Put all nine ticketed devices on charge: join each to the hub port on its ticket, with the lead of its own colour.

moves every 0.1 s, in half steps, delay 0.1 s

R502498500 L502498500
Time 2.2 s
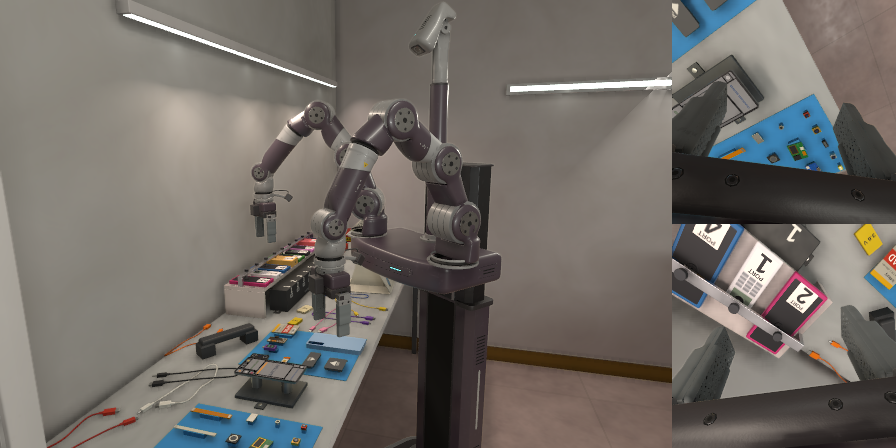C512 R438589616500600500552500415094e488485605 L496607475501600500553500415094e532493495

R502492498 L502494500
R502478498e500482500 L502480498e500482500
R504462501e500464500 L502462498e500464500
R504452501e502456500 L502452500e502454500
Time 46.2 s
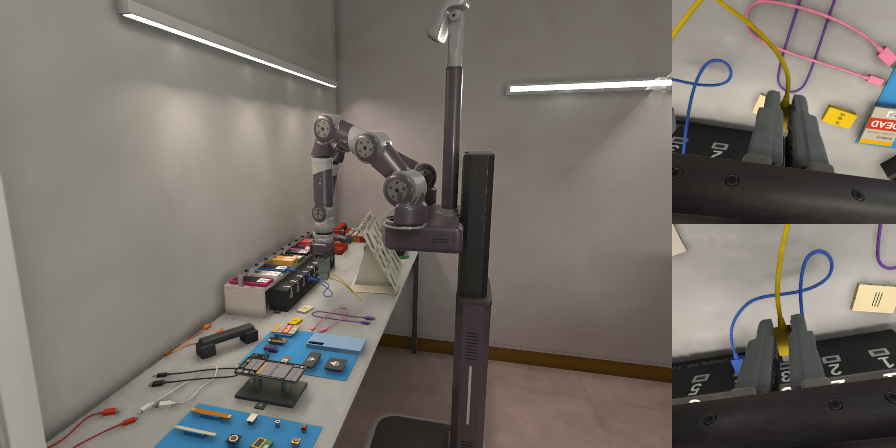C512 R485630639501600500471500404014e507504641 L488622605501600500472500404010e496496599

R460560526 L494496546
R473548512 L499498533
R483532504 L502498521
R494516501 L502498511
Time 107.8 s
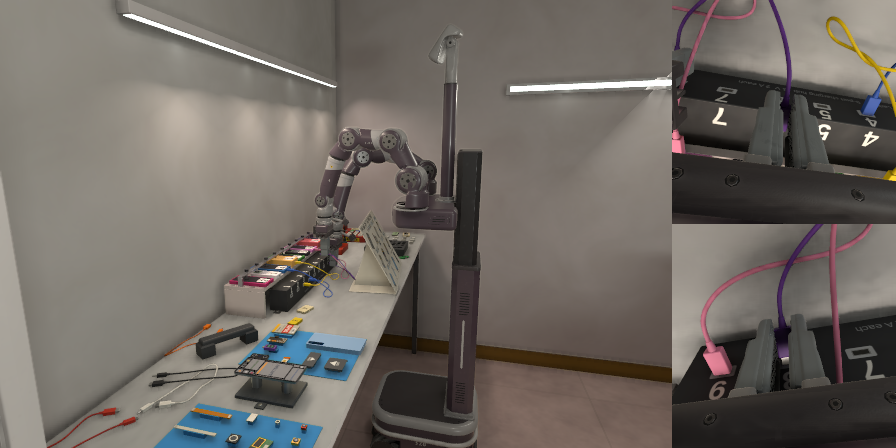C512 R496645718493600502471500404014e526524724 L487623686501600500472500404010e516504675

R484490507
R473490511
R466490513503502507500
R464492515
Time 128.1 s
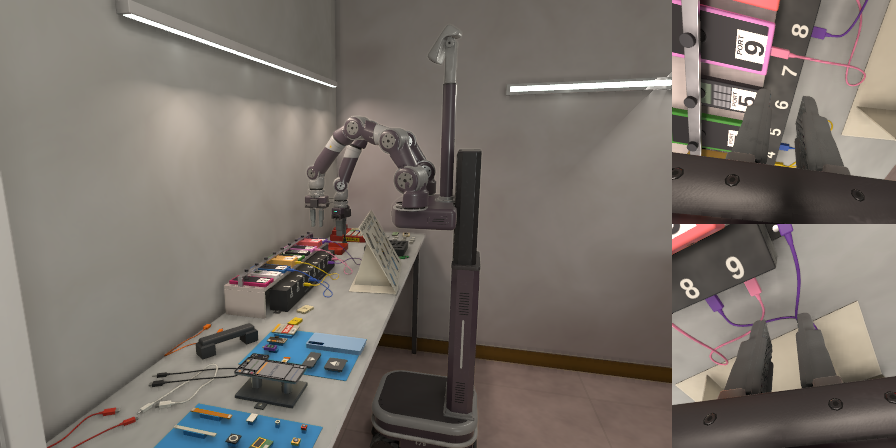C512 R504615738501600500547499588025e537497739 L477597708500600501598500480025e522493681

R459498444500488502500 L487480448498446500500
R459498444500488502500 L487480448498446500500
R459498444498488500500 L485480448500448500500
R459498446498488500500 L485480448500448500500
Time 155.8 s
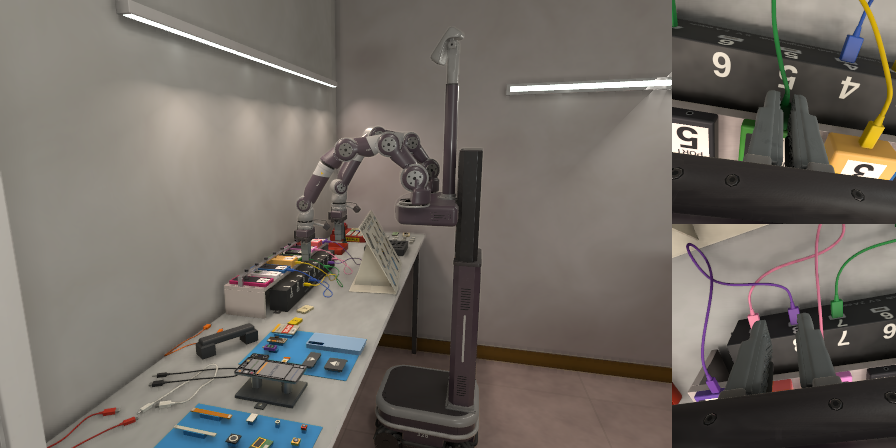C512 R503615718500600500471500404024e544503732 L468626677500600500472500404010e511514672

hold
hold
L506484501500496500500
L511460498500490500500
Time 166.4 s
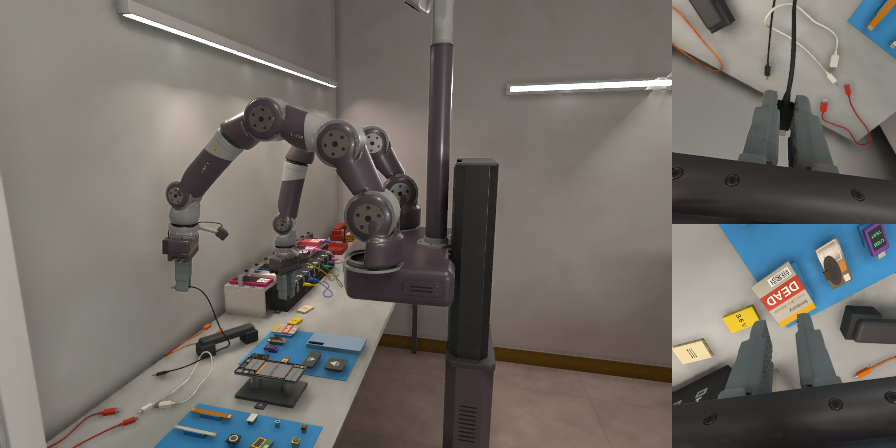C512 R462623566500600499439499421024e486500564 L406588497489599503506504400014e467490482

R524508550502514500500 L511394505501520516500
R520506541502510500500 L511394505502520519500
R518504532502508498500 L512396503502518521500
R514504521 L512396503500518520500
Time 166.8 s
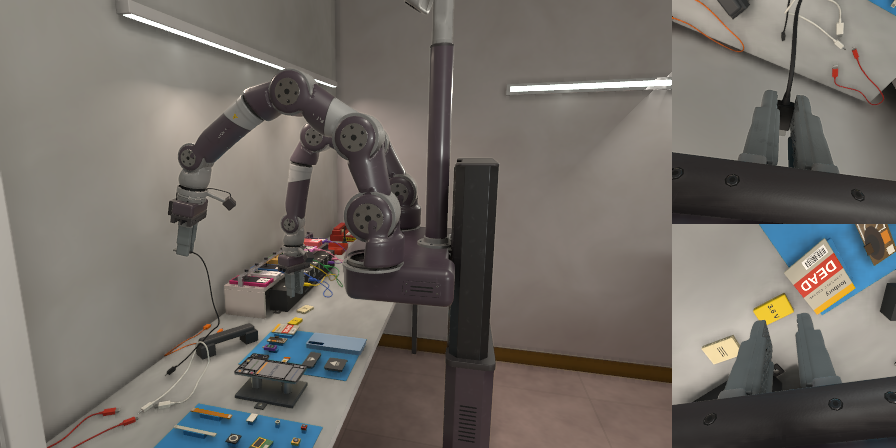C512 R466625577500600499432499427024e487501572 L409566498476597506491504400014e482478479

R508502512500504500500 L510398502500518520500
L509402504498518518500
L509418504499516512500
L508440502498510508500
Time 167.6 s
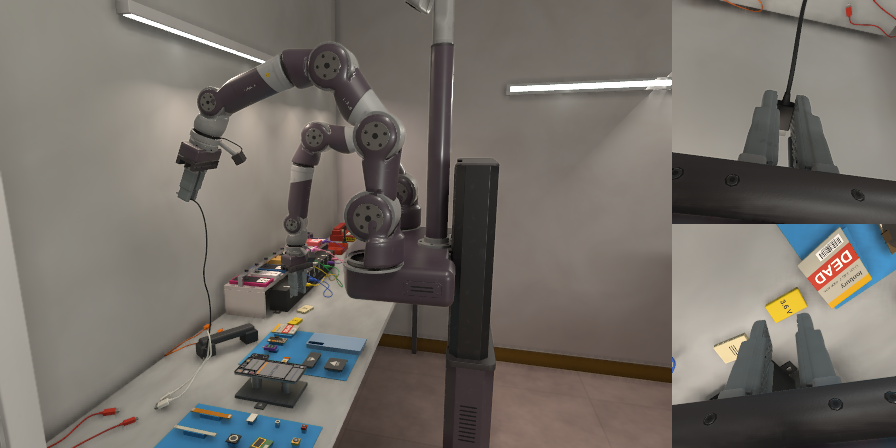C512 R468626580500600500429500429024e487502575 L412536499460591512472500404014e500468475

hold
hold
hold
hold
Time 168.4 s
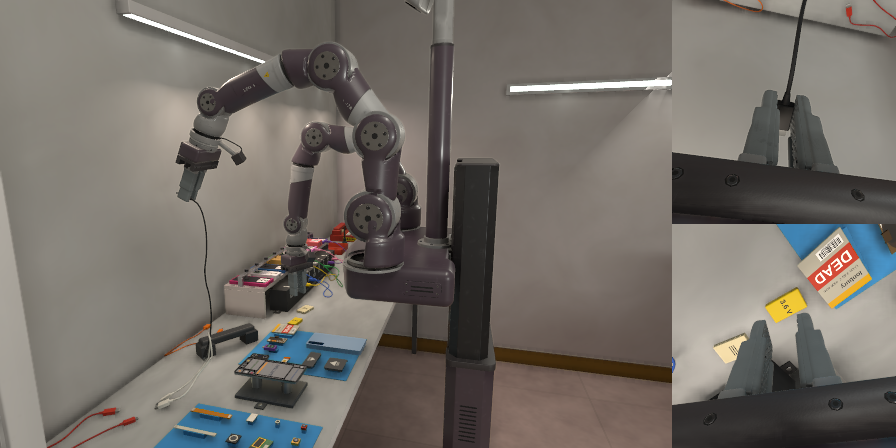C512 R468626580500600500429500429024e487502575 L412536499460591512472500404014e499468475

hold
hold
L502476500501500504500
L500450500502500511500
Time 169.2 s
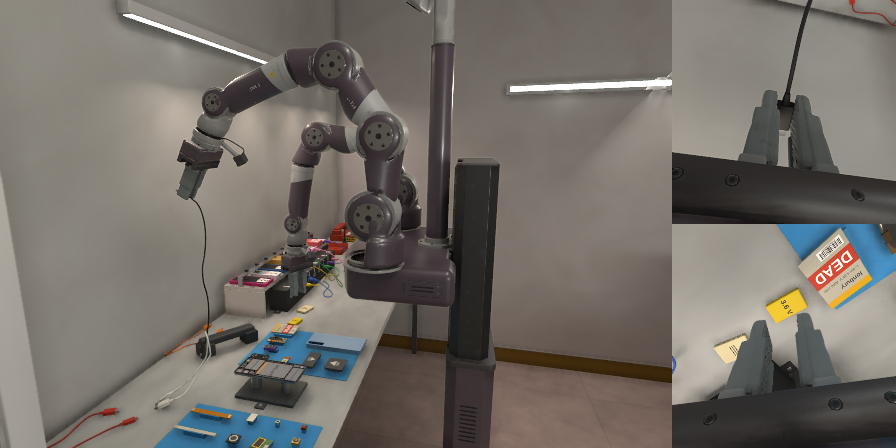C512 R468626580500600500429500429024e487502575 L411538499455589512472499404014e501468474

L504460501
L506552499
hold
L502492498
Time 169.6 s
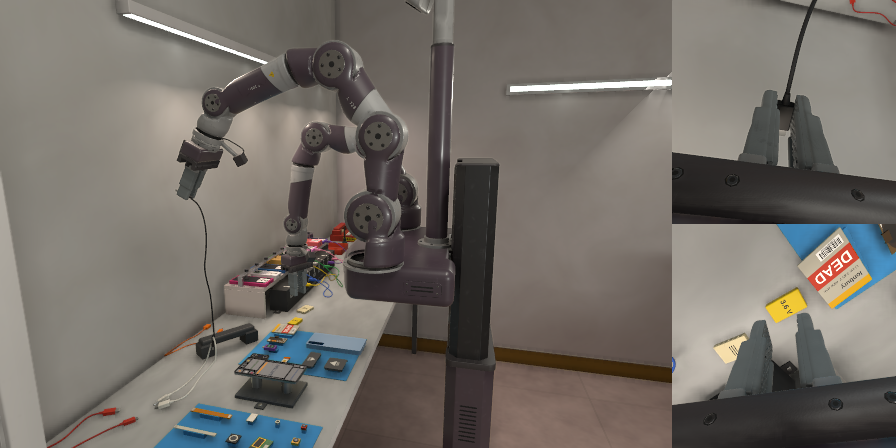C512 R468626580500600500429500429024e487502575 L411538499455589512472499404014e501468474

L504464499
hold
hold
R502498500
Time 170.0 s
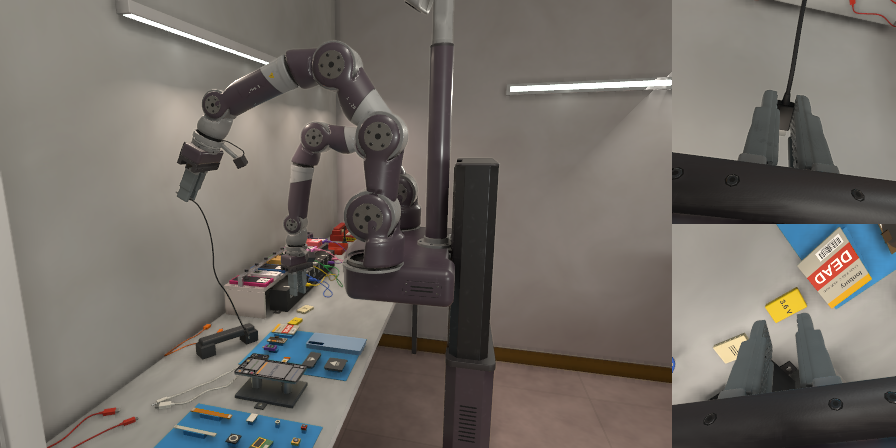C512 R468626580500600500429500429024e487502575 L411536499455588512472499404014e502468474

hold
hold
L502498498
hold
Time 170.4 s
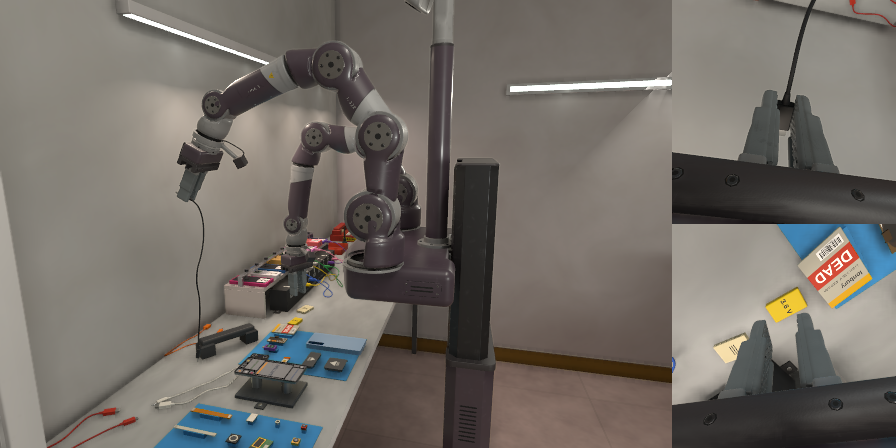C512 R468626580500600500429500429024e487502575 L411536499455589512472499404014e502468474

hold
L502498498
hold
hold
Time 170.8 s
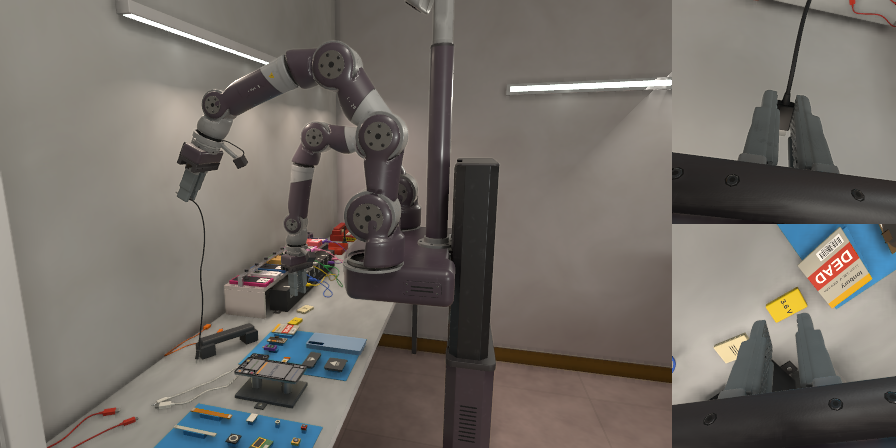C512 R468626580500600500429500429024e487502575 L411536499455588512472499404014e502468474

hold
hold
hold
hold
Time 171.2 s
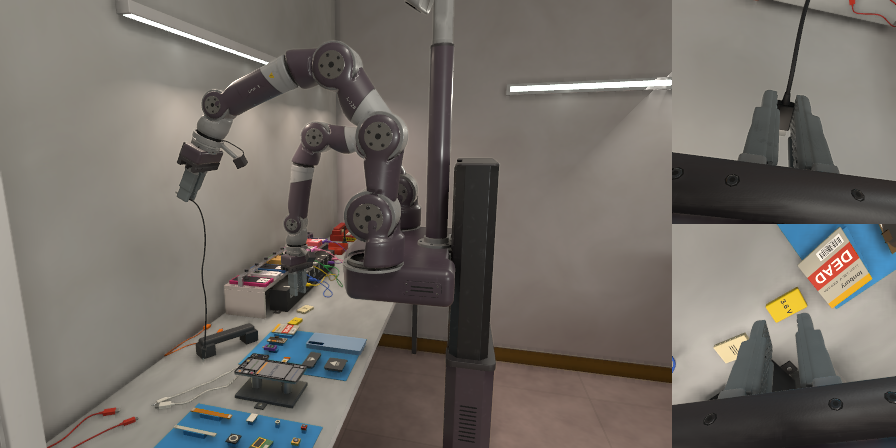C512 R468626580500600500429500429024e487502575 L411536499455588512472499404014e502468474

hold
hold
hold
hold
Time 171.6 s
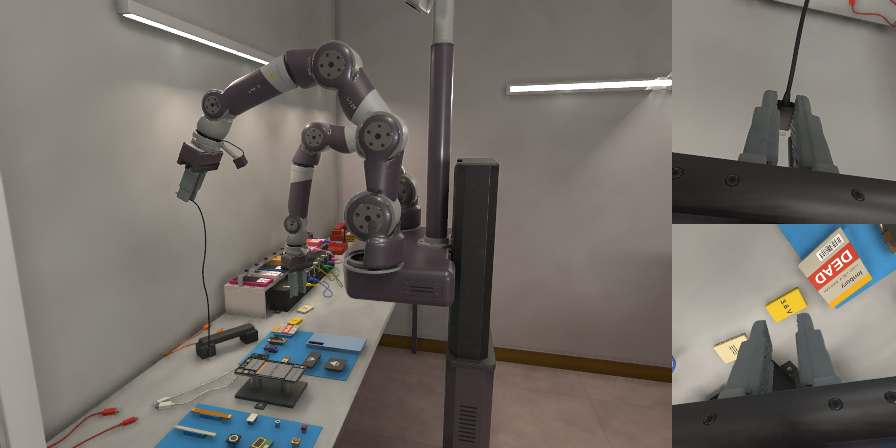C512 R468626580500600500429500429024e487502575 L411536499455589512472499404014e502468474

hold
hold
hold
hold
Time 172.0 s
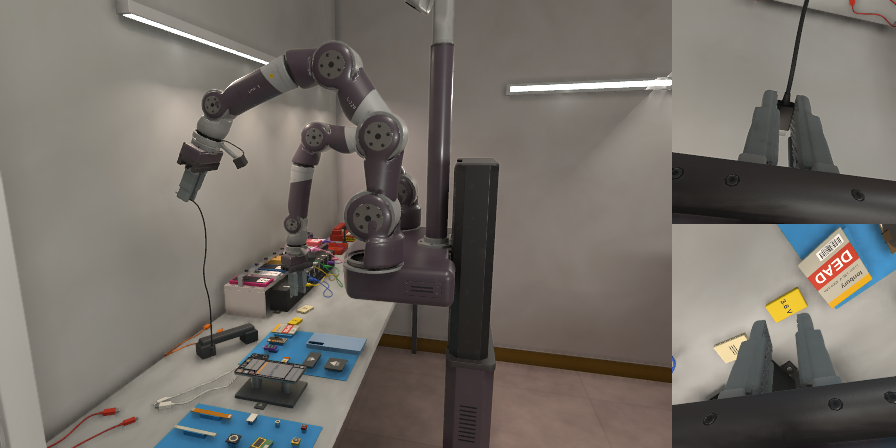C512 R468626580500600500429500429024e487502575 L411536499455588512472499404014e502468474

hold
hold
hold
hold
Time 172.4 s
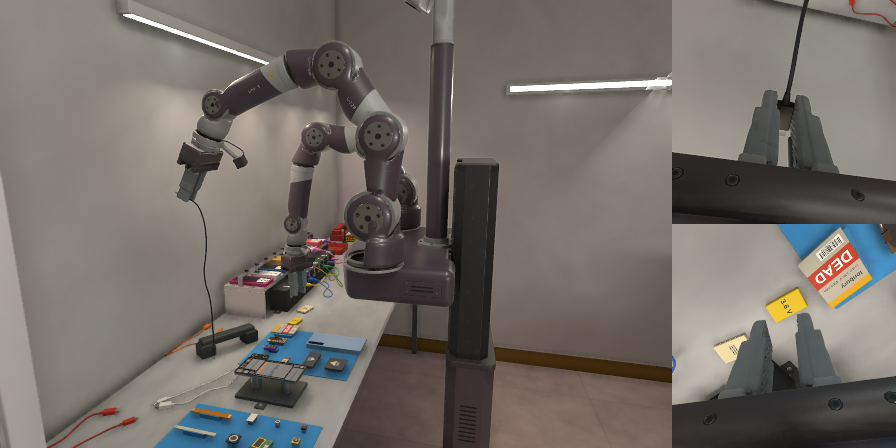C512 R468626580500600500429500429024e487502575 L411536499455589512472499404014e502468474

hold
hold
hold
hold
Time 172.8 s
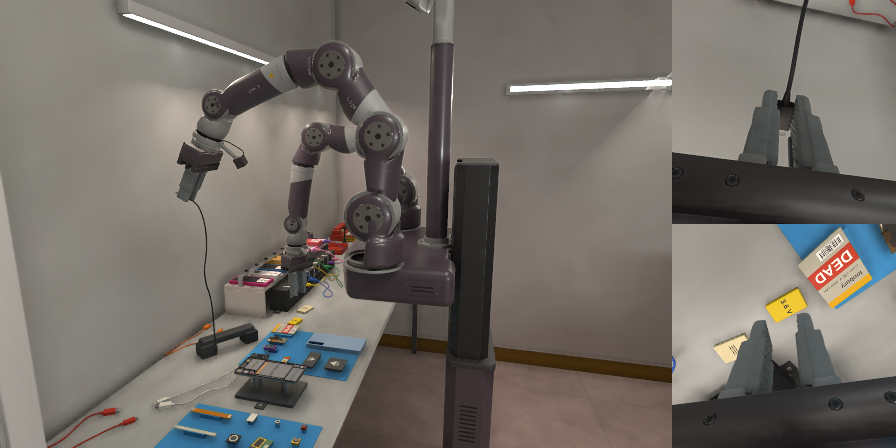C512 R468626580500600500429500429024e487502575 L411536499455588512472499404014e502468474

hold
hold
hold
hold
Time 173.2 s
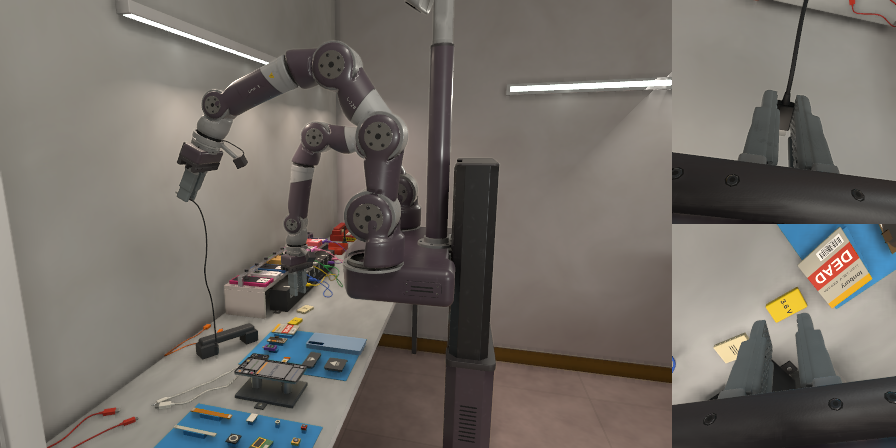C512 R468626580500600500429500429024e487502575 L411536499455589512472499404014e502468474

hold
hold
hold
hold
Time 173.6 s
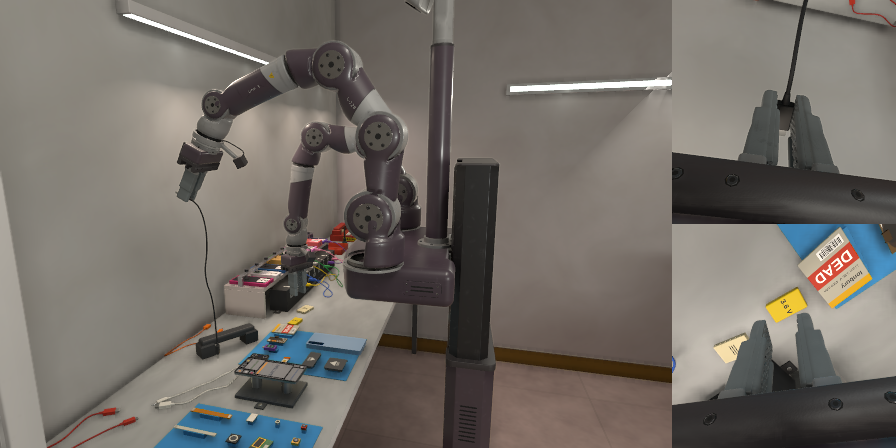C512 R468626580500600500429500429024e487502575 L411536499455589512472499404014e502468474

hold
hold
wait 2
B500499500
B498493500
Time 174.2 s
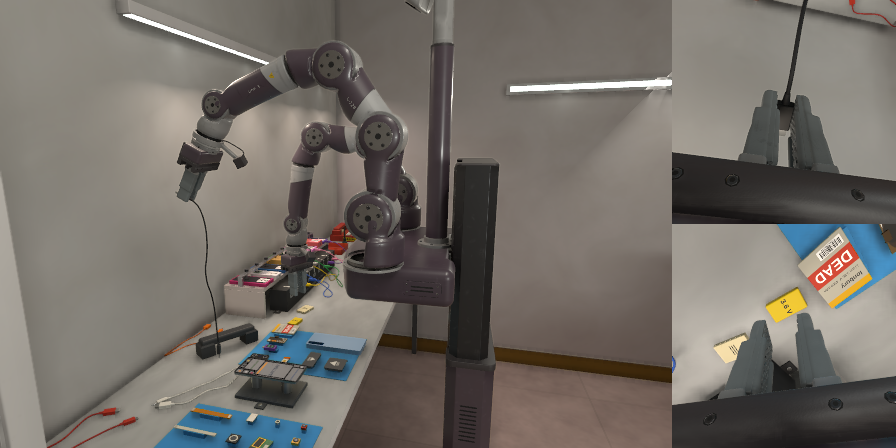C512 R468626580500600500429500429024e487502575 L411536499455588512472499404014e502468474

B494482500
B491471500
B488460500
B485451500
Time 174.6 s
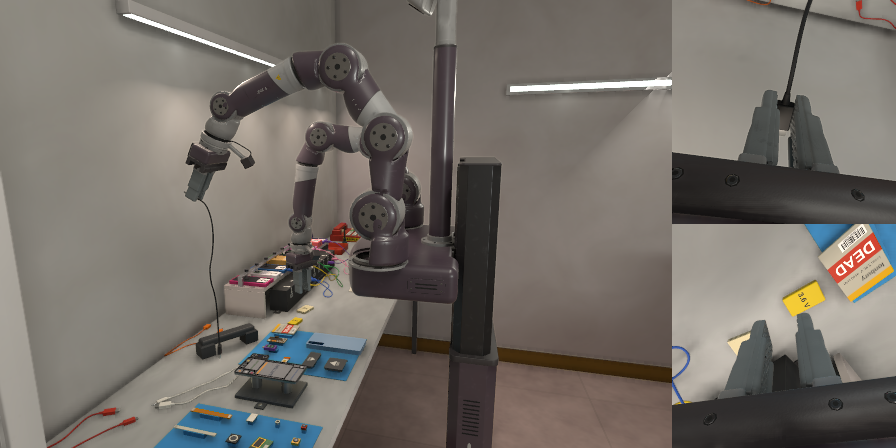C512 R473626587501600500429500429024e491502581 L416536506455589513472500404014e506468480

B482445500
B481441500
B481439499
B481440499
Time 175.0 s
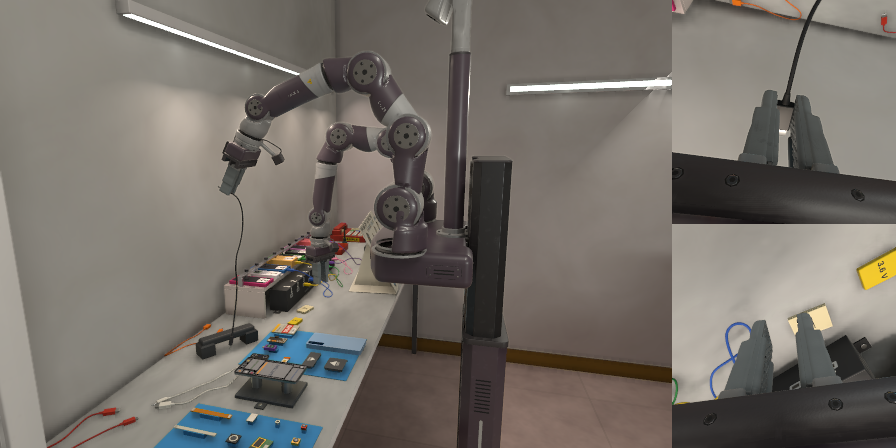C512 R488626609500600500429500429024e505502602 L431536528455588513472499404014e519468501

B482443500
B484449500
B487457500
B490466500
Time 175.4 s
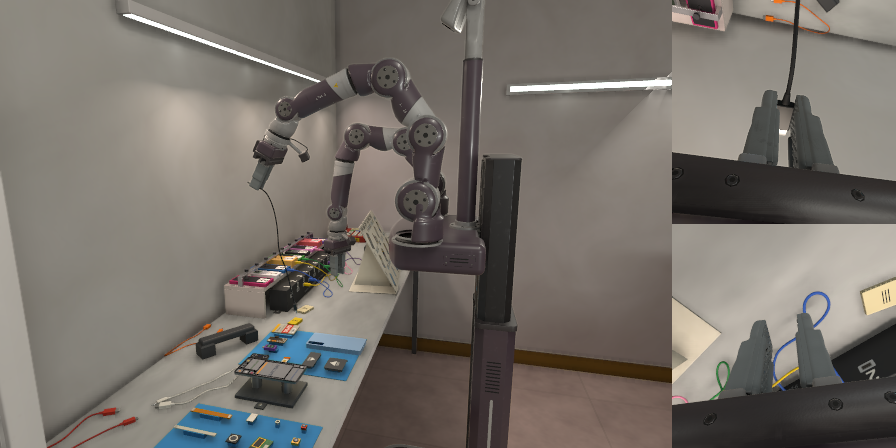C512 R502626631500600499429500429024e519502623 L445536550455588512472499404014e533468522

B493477500
B496489500
hold
hold
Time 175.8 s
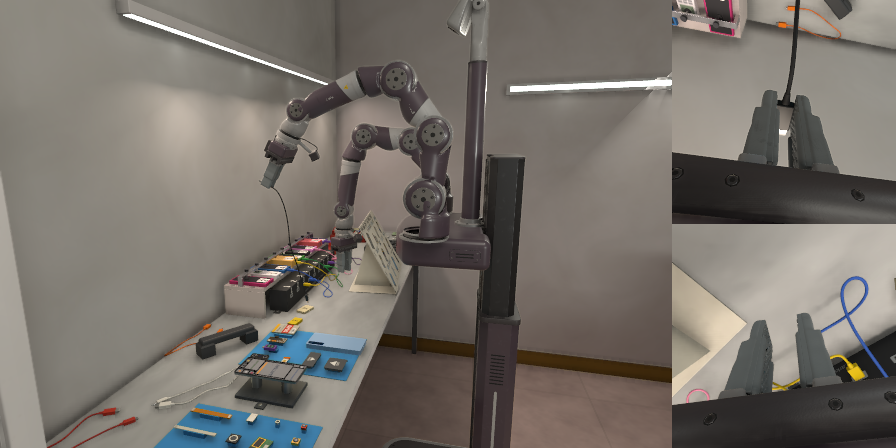C512 R507626638500600499429500429024e525502633 L450536557455588512472499404014e540468532

hold
hold
hold
hold
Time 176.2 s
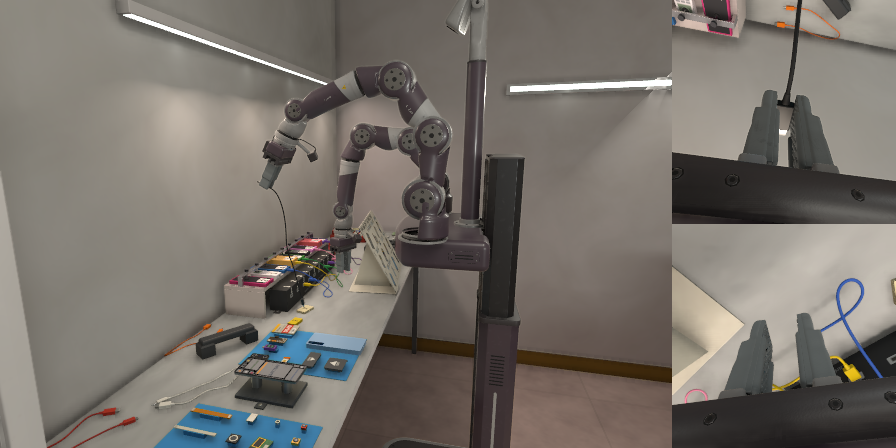C512 R506626637500600500429500429024e525502633 L449536556455589513472500404014e540468532

hold
hold
hold
hold
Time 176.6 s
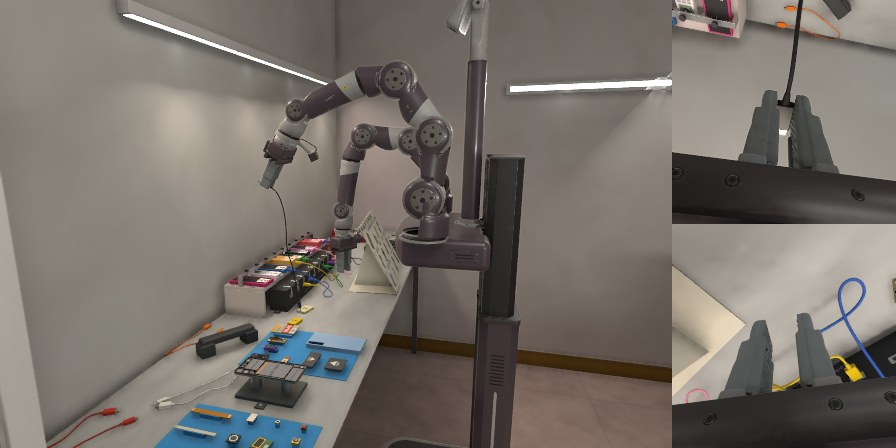C512 R506626638500600500429500429024e525502633 L449536556455589513472499404014e540468532

hold
hold
hold
hold
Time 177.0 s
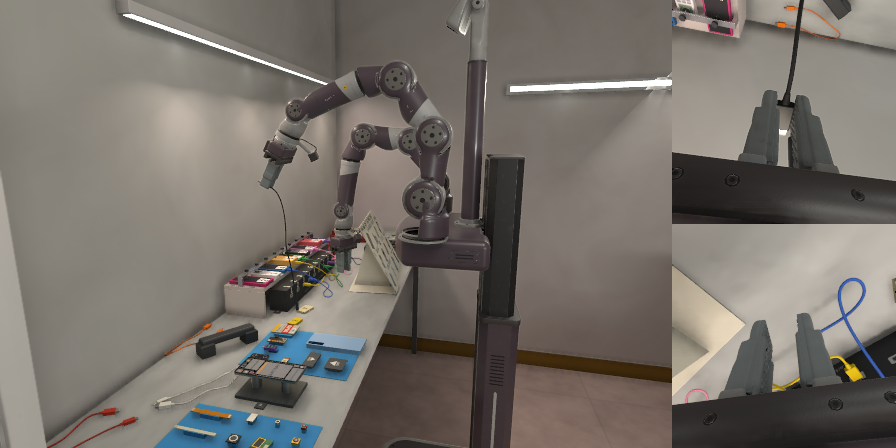C512 R506626638500600500429500429024e525502633 L449536556455588512472499404014e540468532

R504494501 L517502524503500497500
R506490501 L534504552505502495500
R507488504e506496501 L547506574508502493500e510490510
R507486504 L555506586510502492500
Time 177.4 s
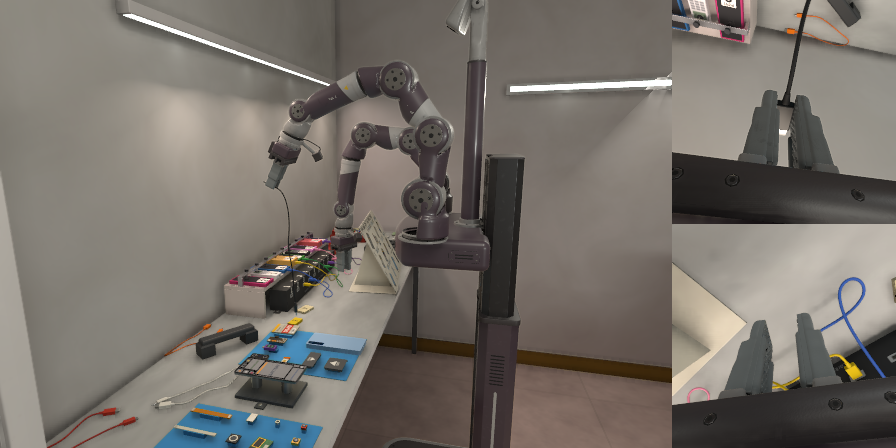C512 R507625638500600500429500429024e526501633 L453537564457589515472502404014e541468533

R507482504 L556508590512504492500
R508480502 L556510590512504492500
R510478502 L556508590510504490500
R509476504 L556508590510504490500
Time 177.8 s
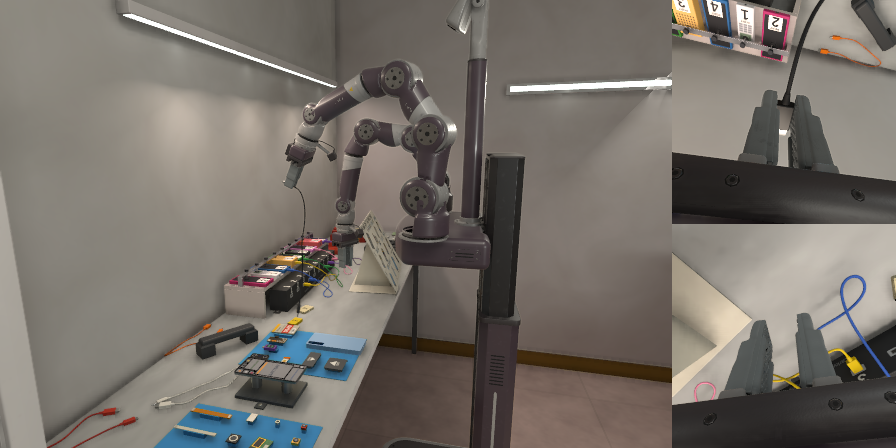C512 R508621639500600500429500429024e528498633 L465539583462590522470510405014e542467536

R509474506 L556508590510504490500
R509474504 L556510590510504490500
R509474504 L555514588508504490500
R511474505 L554524583505502489500
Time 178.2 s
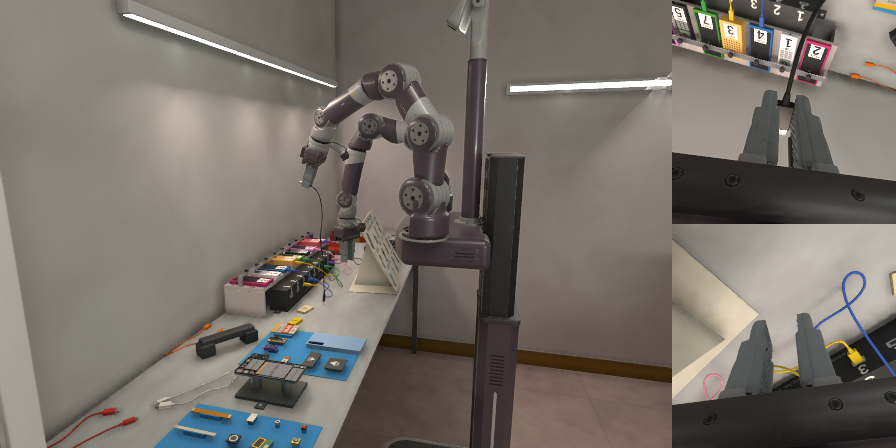C512 R510616640500600500429500429024e532493633 L476541603469591528469518407014e542468541

R511474505 L544544563501502488500
R511476505 L533566538495502487500
R511476505 L522582501487500485500
R511478505 L517588471483500486500
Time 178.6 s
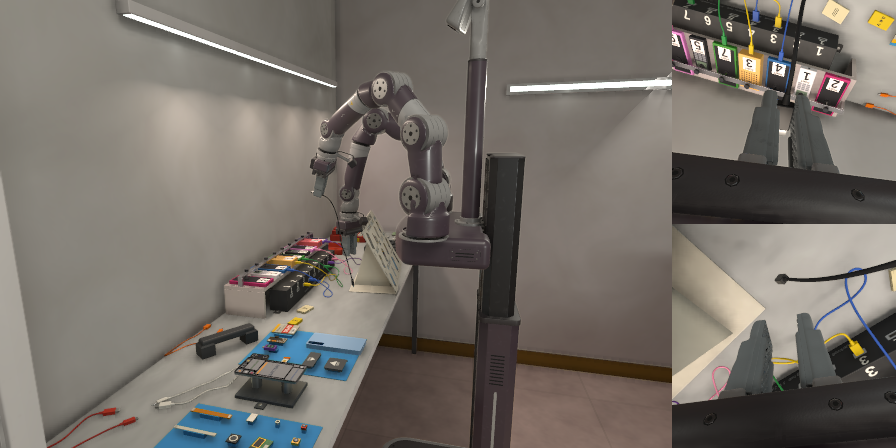C512 R512611641500600499429500429024e536489633 L484553615478594526470519406014e538471550

R511478505 L515584452483500486500
R512480503 L516576446483500486500
R512482503 L514578446481500486500
R511486505 L512584445481500486500
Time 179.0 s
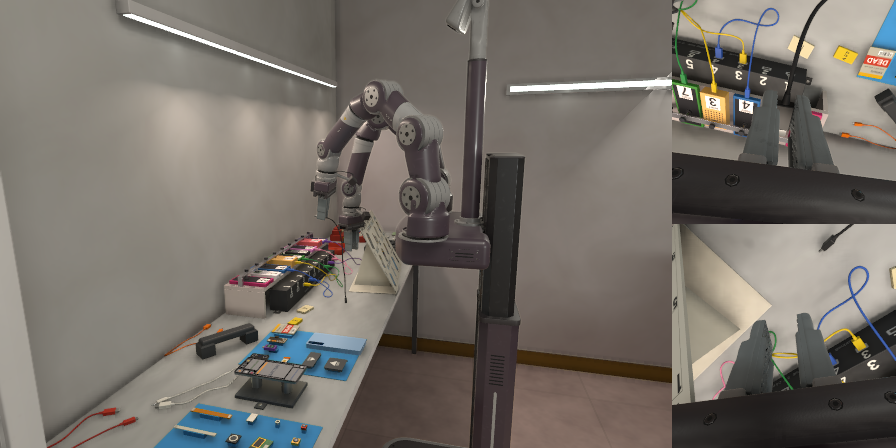C512 R514607642500600499429500429024e540485633 L487571605489599513472509405014e533476555

R509486506 L509588449484500488500
R509488504 L506590454488500489500
R508488502 L505590458492500492500
R508488502 L502590462495500497500
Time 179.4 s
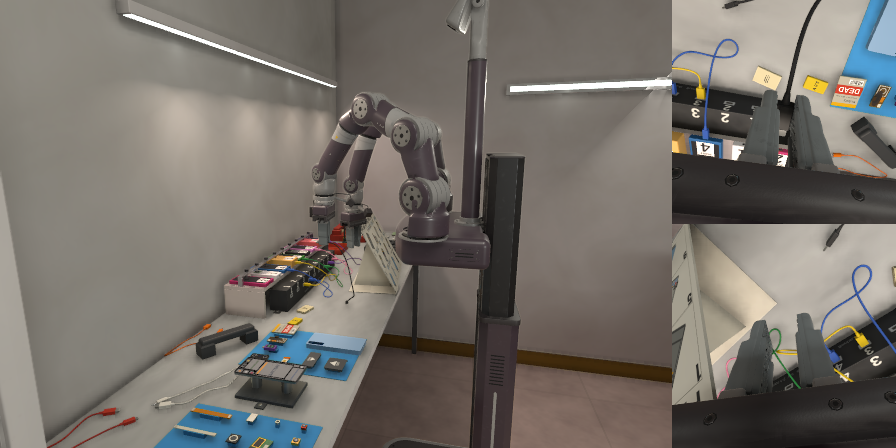C512 R516604644500600499429500429024e542483633 L489591595499600502472501404014e525483560

R506490499 L499590465
R506492499 L499592469
R504494499 L499594469
R504494501 L498594471
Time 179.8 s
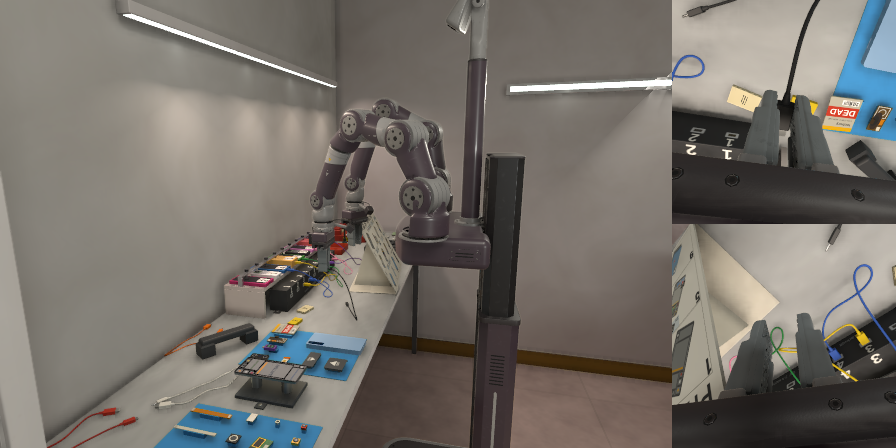C512 R517602644500600499429500429024e544482633 L488612588501600500472500404014e517494564

L497594475
L497594475
L497592477
L498584479
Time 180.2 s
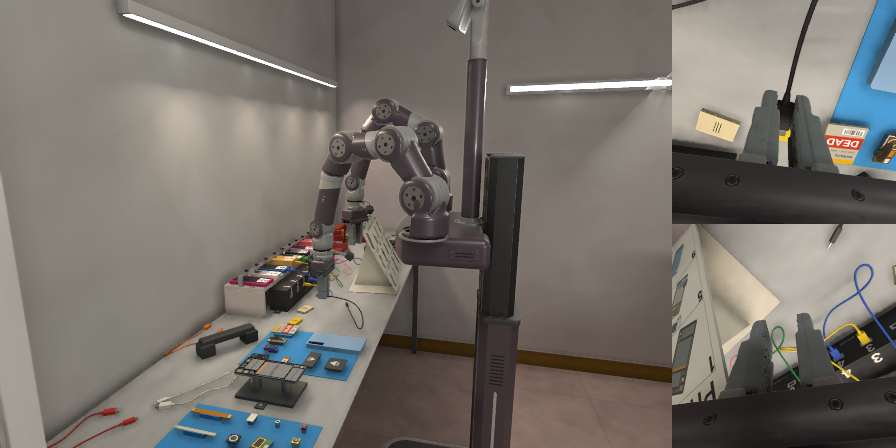C512 R517602644500600499429500429024e545481633 L488633582501600500472500404014e509509567

L499564484
L499540487
L499518494
hold
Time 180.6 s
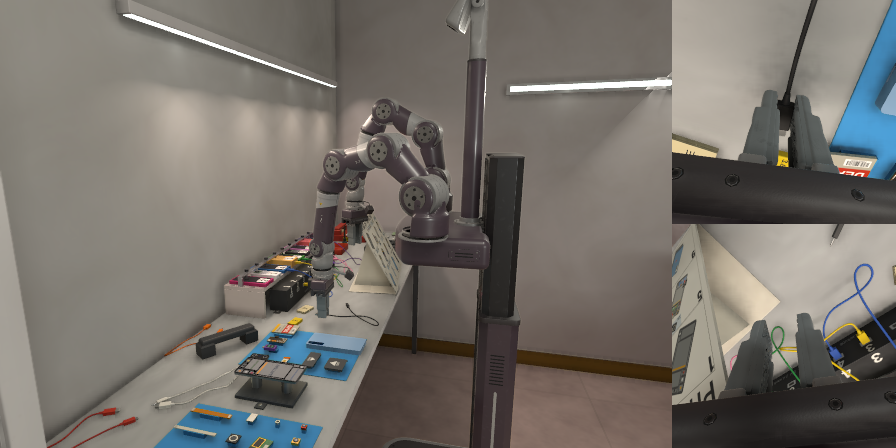C512 R517602644500600499429500429024e545481633 L487646579500600500472500404014e504522567

L502500500
hold
hold
hold
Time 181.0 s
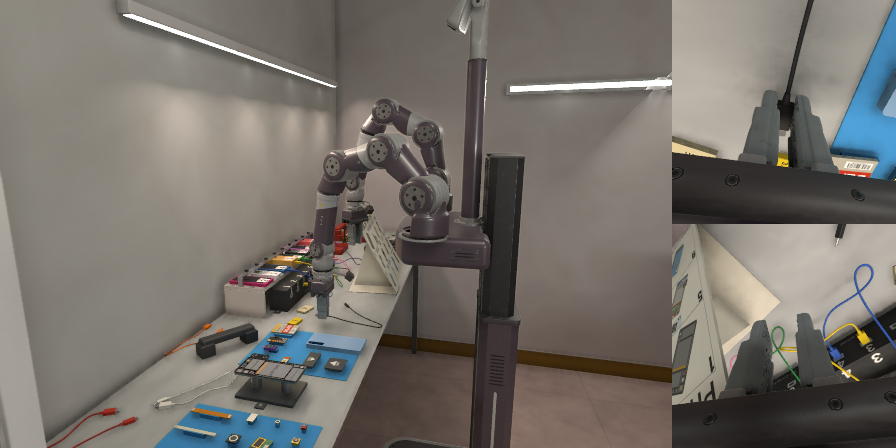C512 R517602644500600499429500429024e545481633 L487646580500600500472500404014e504523567

R501498496
hold
R501498496
hold
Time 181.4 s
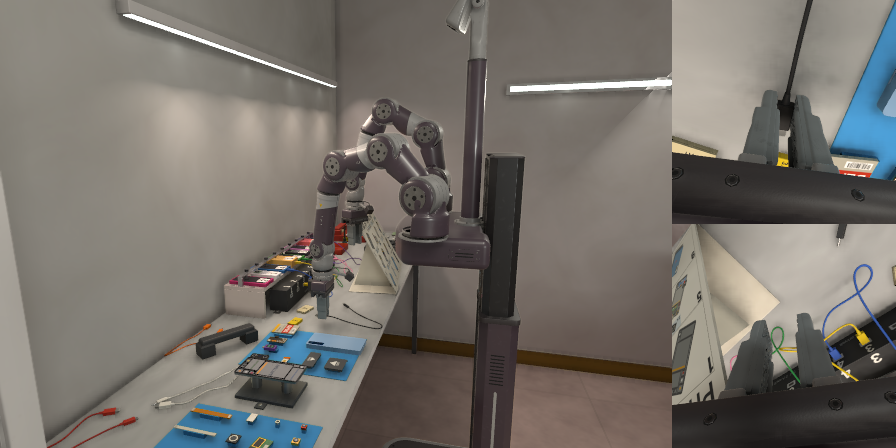C512 R517602644500600499429500429024e545481633 L487646580500600500472500404014e504523567

hold
hold
hold
hold
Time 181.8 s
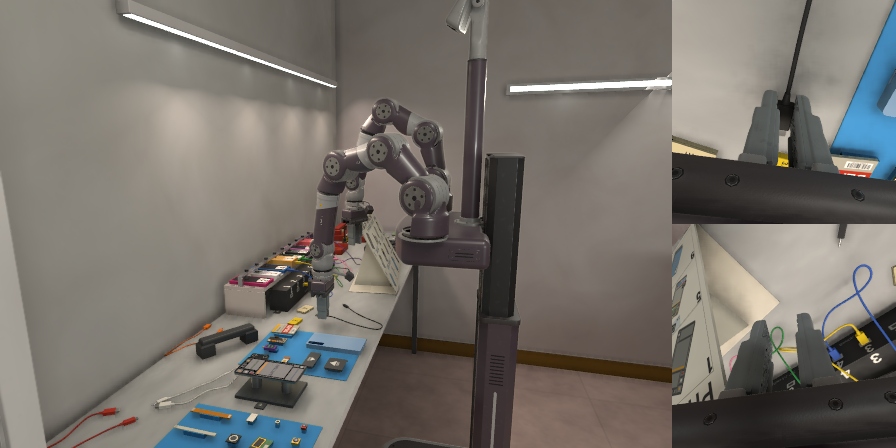C512 R517602644500600499429500429024e545481633 L487646580500600500472500404014e504523567

hold
hold
hold
hold
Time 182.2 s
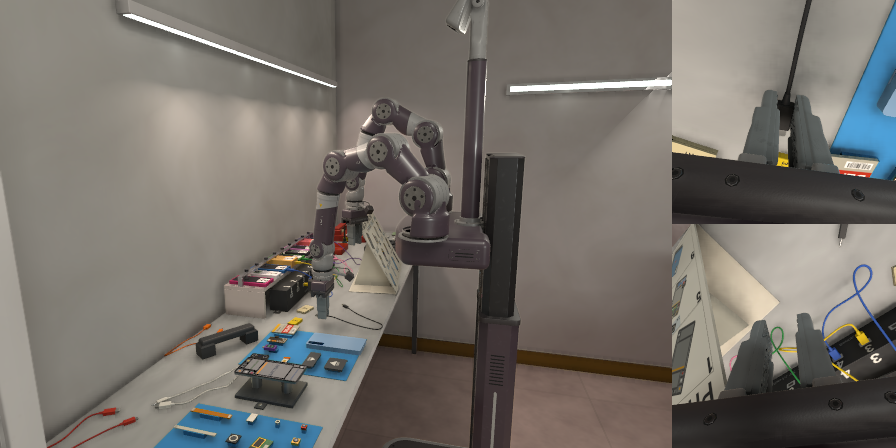C512 R517602644500600499429500429024e545481633 L487646580500600500472500404014e504523567

hold
hold
hold
R501502496e502500500 Le492498507
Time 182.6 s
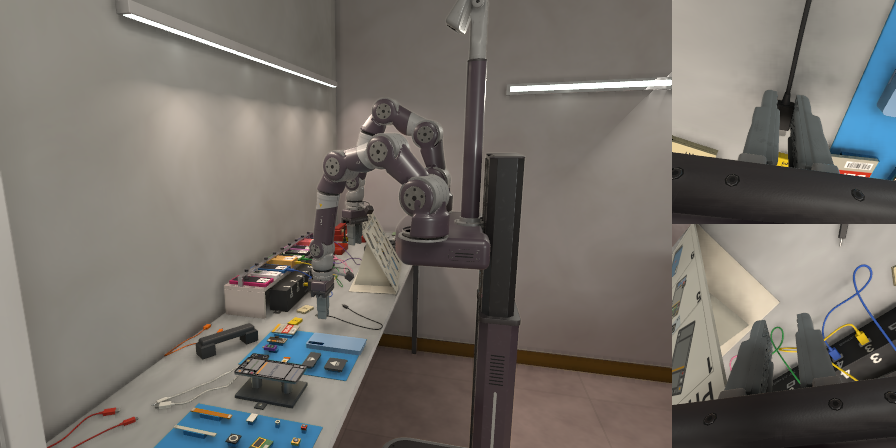C512 R517602644500600499429500429024e545481633 L487646580500600500472500404014e504523567

R492518482e483516494
R481536465e463530490
R472552451e449542483
R466564441e438552474
